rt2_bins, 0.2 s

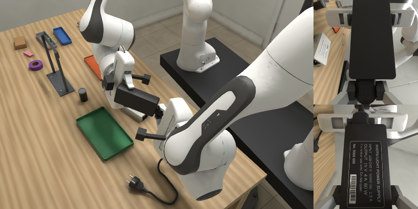R 548 -24 217, 9 99 -6, -25 8 96, 57. L 482 61 184, -8 -100 6, -25 8 96, 25. Camera 767 544 795, -34 -61 -72, -87 49 1

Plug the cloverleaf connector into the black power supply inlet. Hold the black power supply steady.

0 128 128 128 128 128 128 105 129 127 128 128 128 129 255
